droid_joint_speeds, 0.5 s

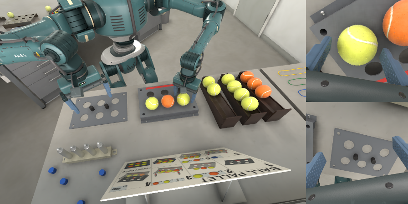R joints 105 69 -94 114 99 -97 44, 399 -318 239, 0 0 -100, 0 -100 0, 110. L joints 85 20 -99 86 86 -79 -1, 481 55 74, 0 0 -100, -92 -39 0, 80. Torso joints 399. Base. Camera 791 -307 626, -53 31 -79, 57 82 -6

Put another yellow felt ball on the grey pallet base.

[0.00, 0.00, 0.00, 0.00, 0.00, 0.00, 0.00, 0.00, -0.05, -0.02, -0.02, -0.04, -0.04, 0.04, -0.01, 0.28, 0.000, 0.000, 0.000, 0.000]
